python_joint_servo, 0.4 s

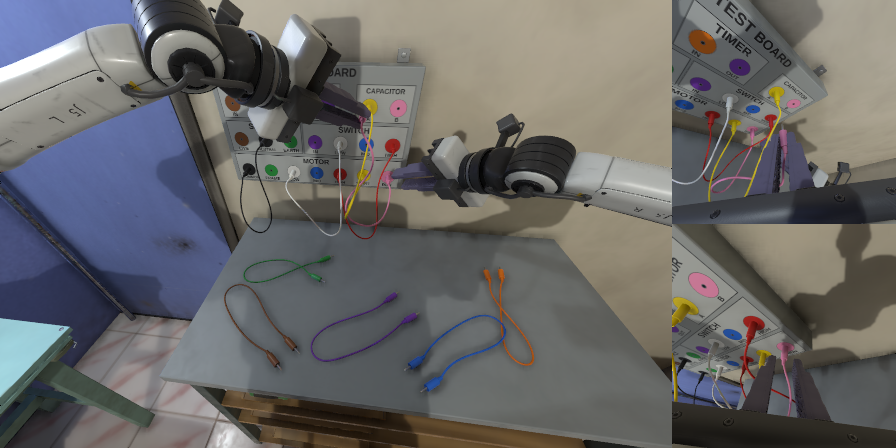R joints 94 55 -94 107 -123 36 96, 639 -150 228, 76 42 -50, -7 -71 -70, 26. L joints 98 34 -74 104 -110 49 97, 582 -36 380, 63 -66 -41, -7 -58 81, 10. Torso joints 305. Base. Head 0 40. Camera 155 0 504, 77 0 -64, 0 -100 0
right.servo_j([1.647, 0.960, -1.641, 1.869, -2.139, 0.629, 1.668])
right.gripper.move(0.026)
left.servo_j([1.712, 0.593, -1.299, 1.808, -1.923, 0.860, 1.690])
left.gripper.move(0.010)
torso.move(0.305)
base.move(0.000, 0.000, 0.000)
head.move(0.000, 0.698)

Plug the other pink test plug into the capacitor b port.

right.servo_j([1.759, 1.168, -1.652, 2.133, -2.074, 0.714, 1.684])
right.gripper.move(0.000)
left.servo_j([1.817, 0.309, -1.375, 1.478, -1.885, 0.942, 1.556])
left.gripper.move(0.000)
torso.move(0.302)
